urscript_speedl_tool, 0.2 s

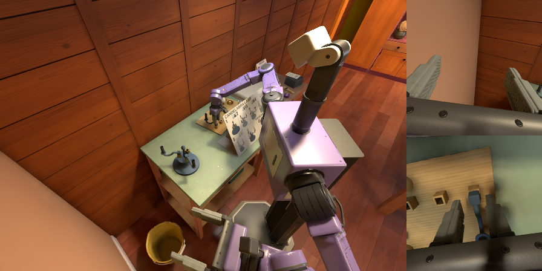R 59 916 1022, 2 100 -2, -59 -1 -81, 34. L -52 455 133, -93 7 35, 36 13 92, 94. Base. Camera 1001, -3 72 69, 100 4 0

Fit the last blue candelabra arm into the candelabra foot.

speedl(in_tool([-0.001, 0.000, 0.047, 0.00, 0.00, 0.00]), a=5) # right
rq_move(163) # right
speedl(in_tool([0.000, 0.000, 0.000, 0.00, 0.00, 0.00]), a=5) # left
rq_move(0) # left
set_base([0.000, 0.000, 0.00])
